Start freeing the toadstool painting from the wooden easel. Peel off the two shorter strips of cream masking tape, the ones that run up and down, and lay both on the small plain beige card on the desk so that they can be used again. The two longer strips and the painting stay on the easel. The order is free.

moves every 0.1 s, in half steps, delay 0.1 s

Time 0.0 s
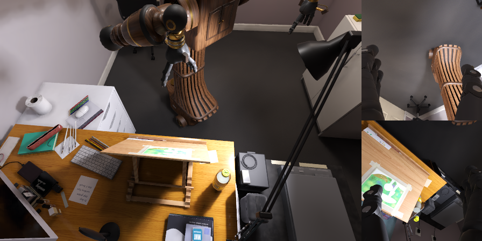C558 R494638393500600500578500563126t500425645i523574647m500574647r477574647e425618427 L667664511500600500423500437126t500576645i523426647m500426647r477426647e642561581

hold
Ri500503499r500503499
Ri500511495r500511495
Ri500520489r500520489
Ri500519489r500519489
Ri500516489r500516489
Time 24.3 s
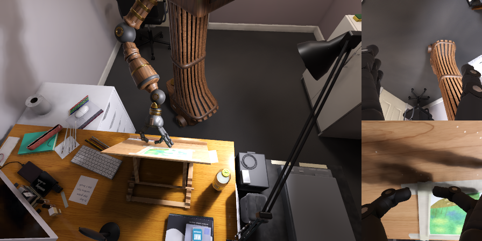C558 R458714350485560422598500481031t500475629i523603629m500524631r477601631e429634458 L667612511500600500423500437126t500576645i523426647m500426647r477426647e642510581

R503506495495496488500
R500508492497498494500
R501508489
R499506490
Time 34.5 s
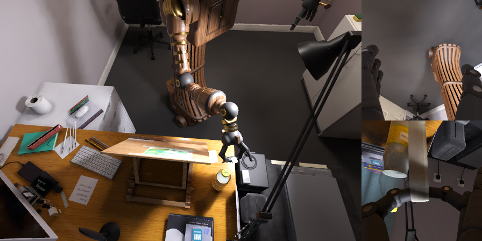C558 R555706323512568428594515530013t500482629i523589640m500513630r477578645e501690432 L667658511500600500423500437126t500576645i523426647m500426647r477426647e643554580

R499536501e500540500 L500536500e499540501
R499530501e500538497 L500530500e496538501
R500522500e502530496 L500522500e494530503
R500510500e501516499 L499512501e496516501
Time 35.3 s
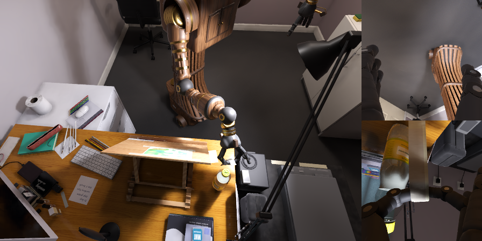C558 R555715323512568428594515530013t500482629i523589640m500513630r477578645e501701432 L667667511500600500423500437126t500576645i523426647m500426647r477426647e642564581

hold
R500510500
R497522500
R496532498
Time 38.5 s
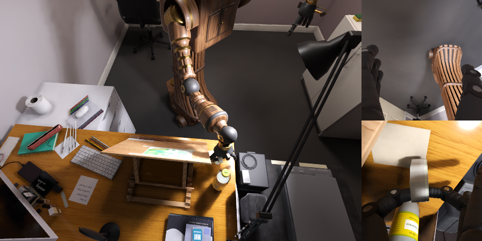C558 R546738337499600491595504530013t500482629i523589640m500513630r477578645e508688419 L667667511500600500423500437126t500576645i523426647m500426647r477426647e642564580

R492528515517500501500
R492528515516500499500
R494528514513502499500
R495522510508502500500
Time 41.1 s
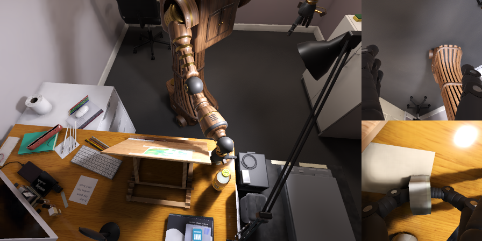C558 R545752341498600506596500530014t500483628i523601630m500514630r477603629e512682415 L667667512500600500423500437126t500576645i523426647m500426647r477426647e642564580

R523506501t500498502m500504503
R527506503
R524506503t500499502
R520506504m500505503
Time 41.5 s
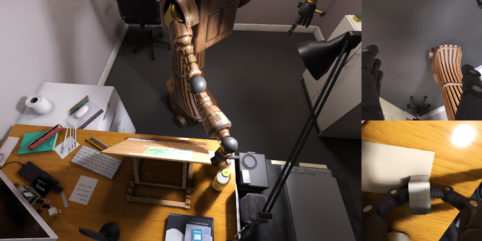C558 R549752341498600506596500530014t500482628i523603629m500514630r477603629e516679415 L667667511500600500423500437126t500576645i523426647m500426647r477426647e642564580

R513506502t500499503
R507506502m500506503
hold
Rm500506503
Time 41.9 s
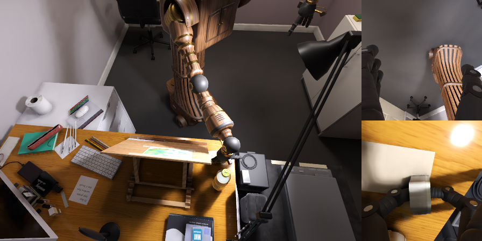C558 R551752341498600506596500530014t500483629i523603629m500514631r477603629e518677414 L667667512500600500423500437126t500576645i523426647m500426647r477426647e642564580

hold
Rm500506503
R503504503t500503501m500498502
R503490500497500500500t500504500m500496500
R503474500490502501500t500505500m500495500
R500462497482504500500t500506498m500493498
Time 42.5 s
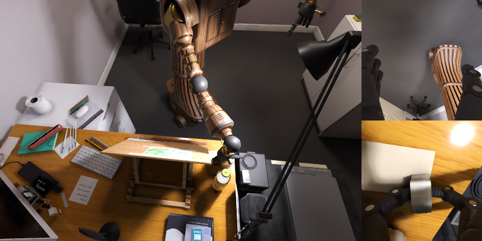C558 R552750341498600504596501529013t500484630i523603629m500515632r477603629e518679415 L667667511500600500423500437126t500576645i523426647m500426647r477426647e642564580

R500460497477504499500t500506498m500492498
R499464496475506499500t500506498
R500470494472508501500t500506498m500491497
R503474492469508501500t500507498m500490497
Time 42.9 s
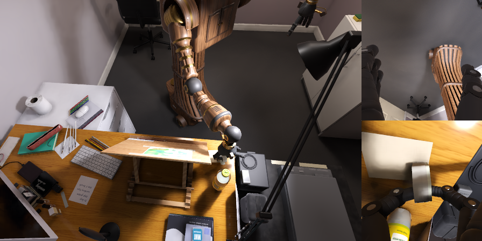C558 R552742340498599486597505525012t500485631i523603629m500515634r477603629e512690421 L667667511500600500423500437126t500576645i523426647m500426647r477426647e642564580

R505476490469506501500
R502478490470506500500t500507497m500489496
R502480490470508500500t500508497
R502480490473506500500
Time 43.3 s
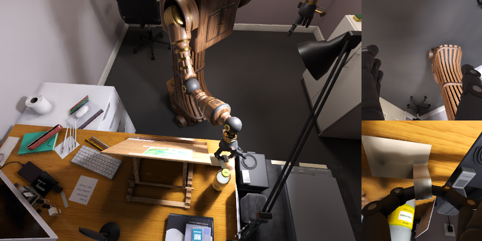C558 R552737337496593464598511517012t500486632i523603629m500515636r477603629e509697428 L667667511500600500423500437126t500576645i523426647m500426647r477426647e642564580

R500482492476504500500
R500486492479506500500t500504496i500499501m500489493r500499501
R500486492482506500500t500506494i500495504m500485491r500495504
R499486493482504500500t500507494i500494505m500484490r500494505
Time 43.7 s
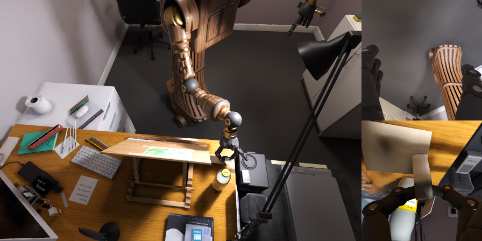C558 R553733335494585448599513511011t500486632i523602629m500515636r477602629e508701433 L667667511500600500423500437126t500576645i523426647m500426647r477426647e642564580

R500490494483502502500i500494505m500485491r500494505
R500490494484502501500i500494505r500494505
R500490494486504499500i500494505r500494505
R500490494489504499500i500493505r500493505
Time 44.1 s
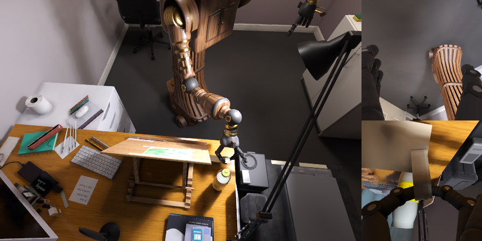C558 R553730333492578438599515507011t500486632i523595636m500515635r477595636e508704437 L667667511500600500423500437126t500576645i523426647m500426647r477426647e642564580

R500490494490502501500i500493504r500493504
R499492493490502501500i500494504r500494504
R499494496489502499500i500493504r500494504
R499494496490502501500i500494504r500494503
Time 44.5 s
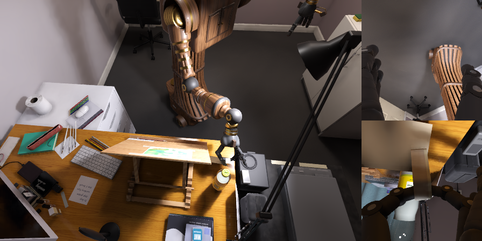C558 R553728331491573432599515503011t500486632i523587641m500515635r477587641e508705438 L667667511500600500423500437126t500576645i523426647m500426647r477426647e642564580

R499494496492502500500i500496502r500497501
R500492494492502500500
R500494494492502500500r500497501
R499492493493502501500i500498500r500495502
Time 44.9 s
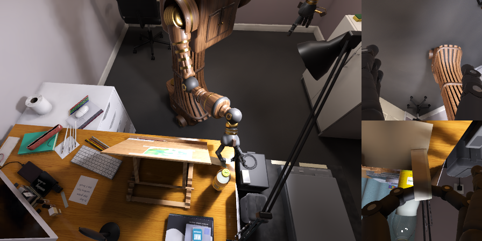C558 R553727330490568427599515501011t500486632i523582644m500515635r477583643e508706440 L667667511500600500423500437126t500576645i523426647m500426647r477426647e642564580

R499494493493502501500
R499492493492502500500i500497501
R500492494492502500500
R499492493493502501500
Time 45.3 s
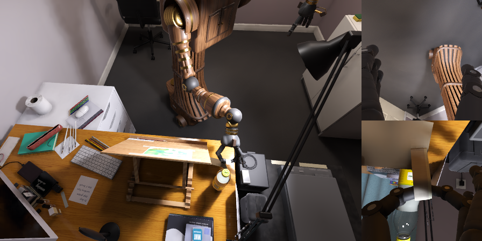C558 R552725328489563424599515498011t500486632i523579644m500515635r477578645e509706440 L667667511500600500423500437126t500576645i523426647m500426647r477426647e642564580

R500492492493500501500
R499490490492500500500
R498490491493502498500
R500492492494502500500
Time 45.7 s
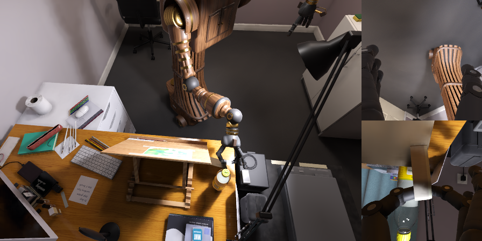C558 R552724326488559420599515497011t500486632i523578645m500515635r477578645e509706440 L667667511500600500423500437126t500576645i523426647m500426647r477426647e642564580

R500490492493502501500
R501490489493502501500
R499490487494502500500
R499492484494500500500
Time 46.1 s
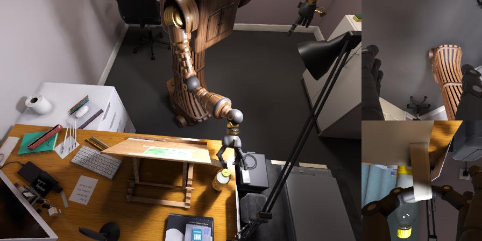C558 R553722324487555418599515494011t500486632i523578645m500515635r477578645e510705440 L667667511500600500423500437126t500576645i523426647m500426647r477426647e642564580

R499492484494500500500
R499494484
R498500483
R498506486
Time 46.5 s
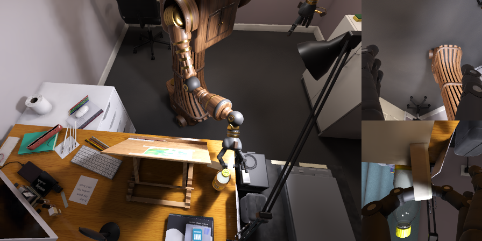C558 R552720320487553416599515494011t500486632i523578645m500515635r477578645e511704438 L667667511500600500423500437126t500576645i523426647m500426647r477426647e642564580

R499512490
R499516496
R499518501
R497518505
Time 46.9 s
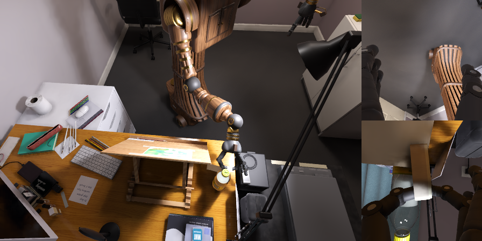C558 R552723318486553416599515494011t500486632i523578645m500515635r477578645e511703437 L667667511500600500423500437126t500576645i523426647m500426647r477426647e642564580

R497516505
hold
R499502501
hold
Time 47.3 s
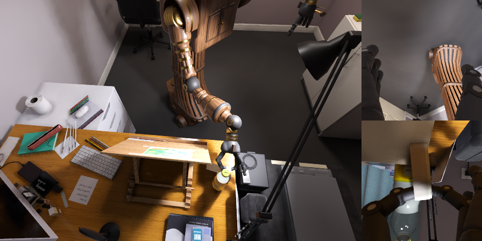C558 R552726319487553416599515494011t500486632i523578645m500515635r477578645e510704438 L667667511500600500423500437126t500576645i523426647m500426647r477426647e642564580

hold
hold
hold
hold
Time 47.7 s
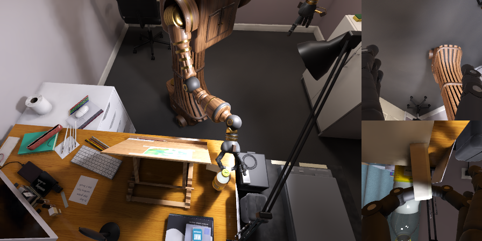C558 R552726319487553416599515494011t500486632i523578645m500515635r477578645e510704438 L667667511500600500423500437126t500576645i523426647m500426647r477426647e642564580

hold
R501498507504500499500
R502498517510500499500
R503498524516498499500
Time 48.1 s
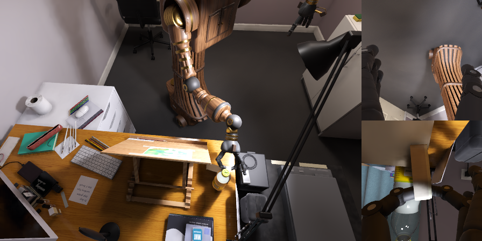C558 R552726320487555417599515494011t500486632i523578645m500515635r477578645e510704438 L667667511500600500423500437126t500576645i523426647m500426647r477426647e642564580

R503498527520496498500
R504498529520496498500
R503498530523496498500
R503498530523494498500
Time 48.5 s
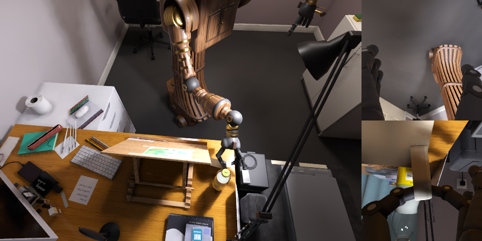C558 R553726327490566426599514499011t500486632i523578645m500515635r477578645e509704438 L667667511500600500423500437126t500576645i523426647m500426647r477426647e642564580

R503498527523494498500
R501500528521494500500
R501500528523494501500
R501504528523492501500
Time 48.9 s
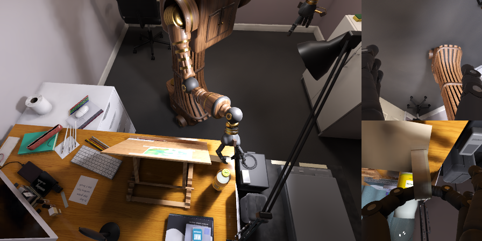C558 R553727333493578438599513506011t500486632i523578645m500515635r477578645e508704437 L667667511500600500423500437126t500576645i523426647m500426647r477426647e642564580

R501504526521492500500
R500506524521494500500
R499506520520496501500
R501510516517498501500
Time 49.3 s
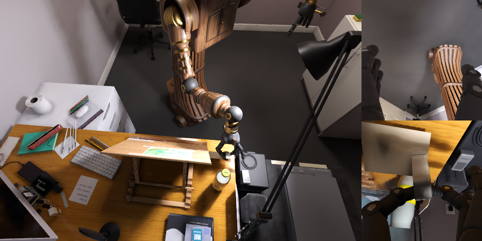C558 R554728339496587451598512513011t500486632i523578645m500515635r477578645e508702434 L667667511500600500423500437126t500576645i523426647m500426647r477426647e642564580

R501512513514500501500
R499512511513500499500
R498512507511500501500
R498514504510500499500
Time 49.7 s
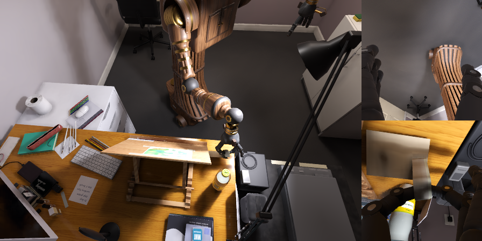C558 R554731342496592460598511515011t500486632i523578645m500515635r477578645e508701433 L667667511500600500423500437126t500576645i523426647m500426647r477426647e642564580

R497514503509500498500
R497512500509500498500
R499510501507500496500
R499512501507500496500
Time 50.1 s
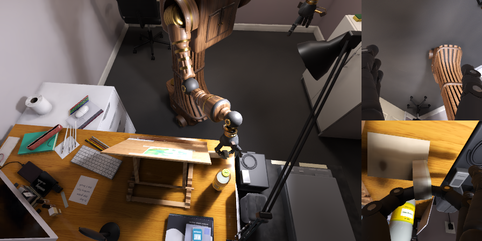C558 R553734342497594467598508516011t500486632i523578645m500515635r477578645e508699431 L667667511500600500423500437126t500576645i523426647m500426647r477426647e642564580

R496512501507500496500
R496512498509500495500
R495512497509502495500
R495510497507502496500
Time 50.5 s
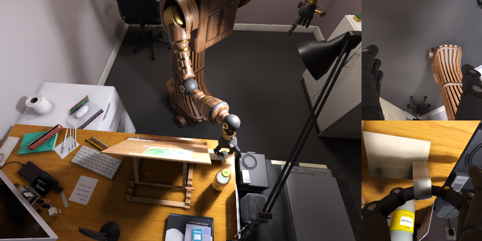C558 R553737342501596473599504516011t500486632i523578645m500515635r477578645e507698429 L667667511500600500423500437126t500576645i523426647m500426647r477426647e642564580

R496508498504500496500
R499504499
hold
hold
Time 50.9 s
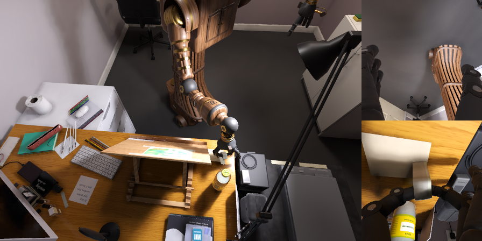C558 R552739342503597475599501516011t500486632i523578645m500515635r477578645e506698428 L667667511500600500423500437126t500576645i523426647m500426647r477426647e642564580

hold
R498504504504500499500
R497508508508500500500
R497510508510500499500
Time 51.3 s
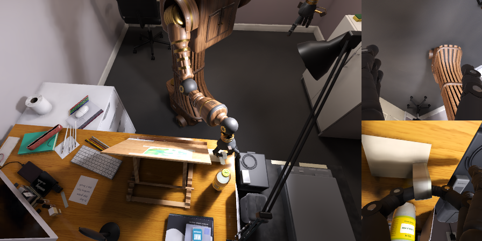C558 R552739343503597478599501516011t500486632i523578645m500515635r477578645e506697428 L667667511500600500423500437126t500576645i523426647m500426647r477426647e642564580

R498510510510500499500
R498510513508500500500
R498508515508500500500
R498508515510500502500
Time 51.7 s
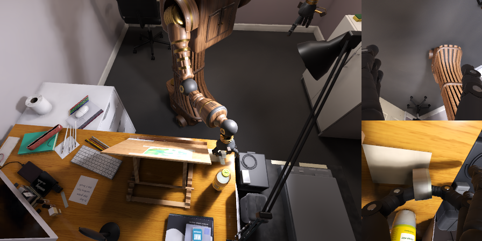C558 R552742345503599484599500516011t500486632i523578645m500515635r477578645e506697427 L667667511500600500423500437126t500576645i523426647m500426647r477426647e642564580

R496508514510500502500
R498508513508500500500
R497506511508500500500
R498506507510500502500
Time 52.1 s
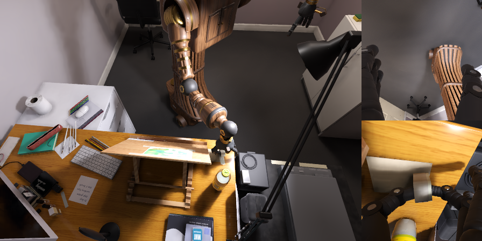C558 R551744348502600491599499516011t500486632i523578645m500515635r477578645e506696427 L667667511500600500423500437126t500576645i523426647m500426647r477426647e642564580

R498508504510500502500
R500510503510500502500
R500510503510500502500
R500510503508500500500
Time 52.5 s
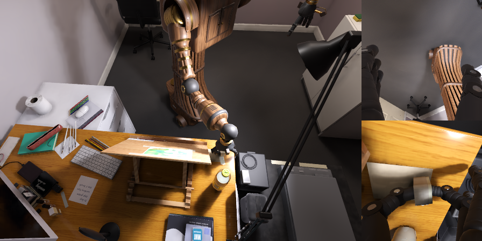C558 R551746349501600499599500516011t500486632i523578645m500515635r477578645e508694425 L667667511500600500423500437126t500576645i523426647m500426647r477426647e642564580

R500508500507500502500
hold
R500500500
hold
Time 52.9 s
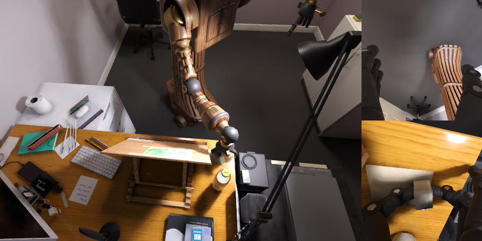C558 R551747350500600503599500516011t500486632i523578645m500515635r477578645e510692423 L667667511500600500423500437126t500576645i523426647m500426647r477426647e642564580

hold
hold
Rt500504496i500506497m500491493r500506497
Rt500496498i500514492m500500495r500514492
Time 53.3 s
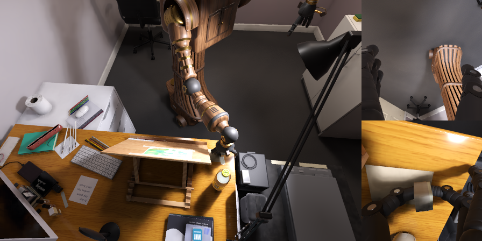C558 R551747350500600503599500516011t500486632i523578645m500515635r477578645e510692423 L667667511500600500423500437126t500576645i523426647m500426647r477426647e642564580

Rt500492498i500519489m500506496r500520487
Rt500492498i500516489m500508497r500515490
Rt500491499i500511491m500509500r500509494
Rt500493499m500504500r500505497
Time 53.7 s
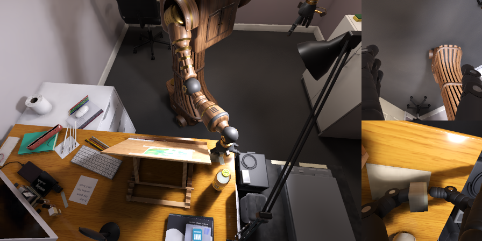C558 R551747350500600503599500516023t500479629i523598633m500520630r477597633e510692423 L667667511500600500423500437126t500576645i523426647m500426647r477426647e642564580

Ri500504496m500501500r500504497
hold
Rt500499500r500501499
Rm500499500r500502498
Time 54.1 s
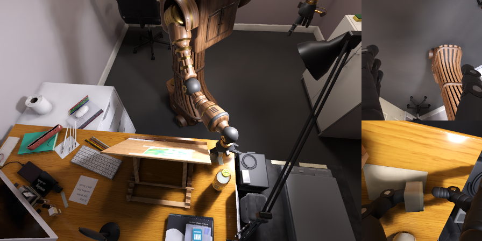C558 R551747350500600503599500516031t500474628i523598634m500522630r477601631e510692423 L667667511500600500423500437126t500576645i523426647m500426647r477426647e642564580

Rt500501500i500504496
hold
Rt500502501
Rt500503501
Ri500504497
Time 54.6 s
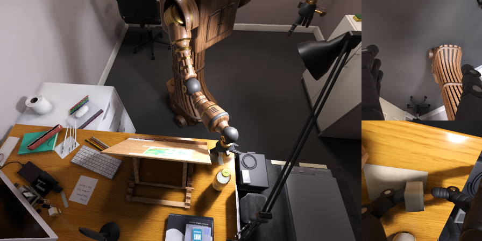C558 R551747350500600503599500516029t500474628i523597634m500521630r477601631e510692423 L667667511500600500423500437126t500576645i523426647m500426647r477426647e642564580

hold
Rt500502500
Ri500504496
R503498500501500499500t500493500m500507500
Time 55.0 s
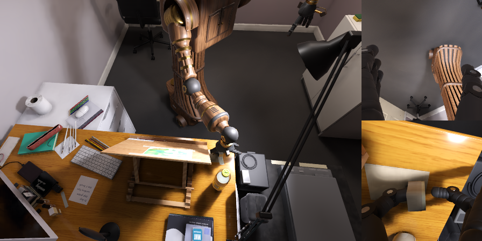C558 R551747350500600503599500516027t500477629i523600632m500521630r477601631e510692423 L667667511500600500423500437126t500576645i523426647m500426647r477426647e642564580

R510498502502500496500t500484504i500504497m500516507
R515498502500500494500t500475513i500503498m500522516
R517498504500500494500t500469515i500503497m500517514
R517496504500500494500t500476511m500510508
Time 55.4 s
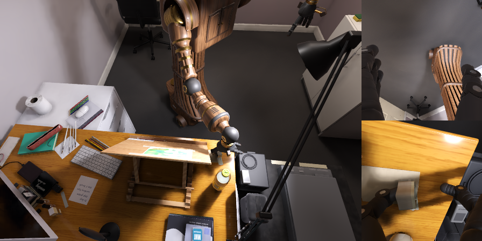C558 R553747350503600504599497516063t500460638i523602630m500540642r477601631e510692423 L667667511500600500423500437126t500576645i523426647m500426647r477426647e642564580

R515496502500500494500t500487504i500502498
R513500502500500494500t500496502
R508508503502500496500t500502500
R507514502t500504499
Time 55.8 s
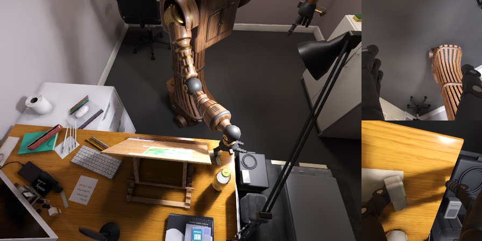C558 R557745350506600503599494515083t500445646i523601631m500546647r477601631e511691423 L667667512500600500423500437126t500576645i523426647m500426647r477426647e642564580

Rt500506499
R505514503t500507500
Rt500508500
R500510503t500505500
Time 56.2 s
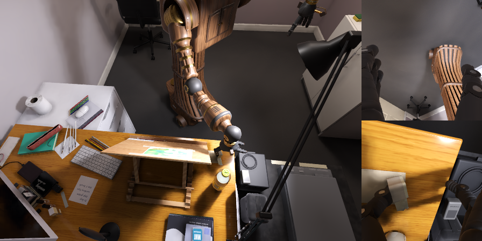C558 R557746350506600504599494515078t500451644i523601631m500546647r477601631e512691423 L667667511500600500422500437126t500576645i523426647m500426647r477426647e642564580

Rt500504501
Rt500504501
hold
hold
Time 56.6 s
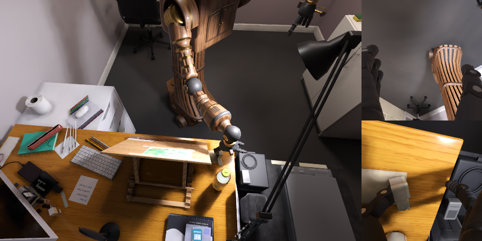C558 R557746350506600504599494515075t500453644i523601630m500546647r477601631e512691423 L667667511500600500423500437126t500576645i523426647m500426647r477426647e642564580

R504510502501500501500t500497502m500505500
R504512502501500504500t500489502m500512500
R503512503500500503500t500486502
R500514503501500504500t500485501
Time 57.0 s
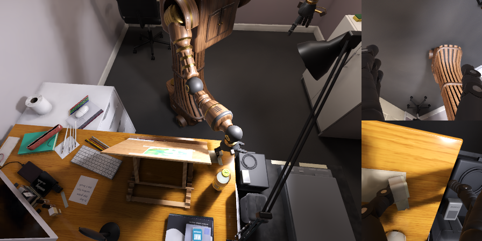C558 R558745350503600503599496515085t500451645i523601630m500554647r477601631e513690423 L667667512500600500423500437126t500576645i523426647m500426647r477426647e642564580

R499518501501500507500t500484500
R496520501500500506500t500484499
Rt500486498
Rt500494498
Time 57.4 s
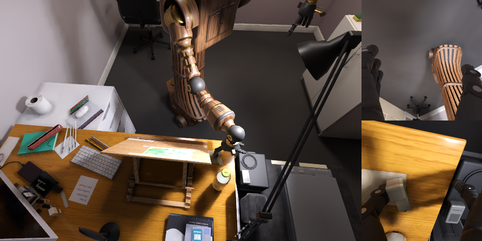C558 R557748351499600503599501515104t500437646i523601630m500558647r477601631e515690423 L667667511500600500423500437126t500576645i523426647m500426647r477426647e642565580

R501498501500500500500t500502499
Rt500506500
hold
hold
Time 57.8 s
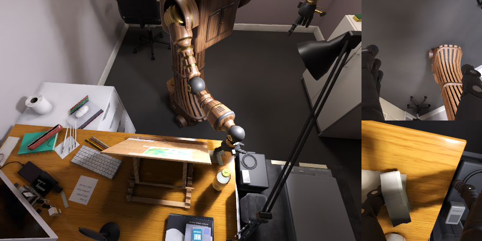C558 R558748351499600503599501515103t500438645i523601630m500558647r477601631e516690423 L667667511500600500423500437126t500576645i523426647m500426647r477426647e642564580

Rt500502500
hold
hold
hold
